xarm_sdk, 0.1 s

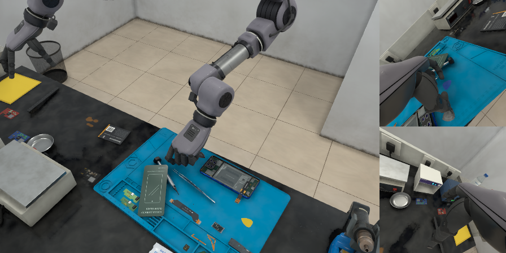R 591 -102 198, 0 -2 -100, 98 -22 1, 96, tips 15 -12 123, 26 105 124, 5 106 125, -16 106 122, -40 102 103. L 361 340 12, 0 0 -100, -100 -7 0, 18, tips 15 -23 109, 23 -69 110, 5 -43 75, -11 -40 66, -27 -37 59. Base. Camera 696 785 694, -45 -56 -70, -78 63 0
right.set_servo_cartesian([590.7, -101.7, 198.5, 179.7, 1.0, 77.4])
right.set_gripper_position(850)
right.move_thumb(15.0, -12.1, 123.1)
right.move_index(25.9, 105.4, 124.4)
right.move_middle(5.0, 106.3, 125.3)
right.move_ring(-16.1, 106.2, 121.7)
right.move_little(-39.7, 102.0, 103.2)
left.set_servo_cartesian([361.1, 339.7, 12.4, -179.9, 0.1, -86.0])
left.set_gripper_position(160)
left.move_thumb(15.0, -23.2, 108.7)
left.move_index(22.9, -69.2, 109.7)
left.move_middle(5.0, -43.4, 74.6)
left.move_ring(-11.3, -40.2, 66.1)
left.move_little(-27.0, -37.5, 59.4)
base.move(0.0, 0.0, 0.0)

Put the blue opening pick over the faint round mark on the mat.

right.set_servo_cartesian([590.8, -101.9, 198.4, 179.7, 1.0, 77.4])
right.move_thumb(15.0, -12.0, 123.1)
left.set_servo_cartesian([363.2, 339.1, 7.4, -180.2, -0.3, -87.0])
left.set_gripper_position(161)
left.move_thumb(14.9, -23.2, 108.8)
left.move_index(22.5, -70.0, 109.6)
left.move_ring(-11.3, -40.0, 66.6)
left.move_little(-27.0, -37.5, 59.5)
base.move(-0.2, -0.1, 0.0)
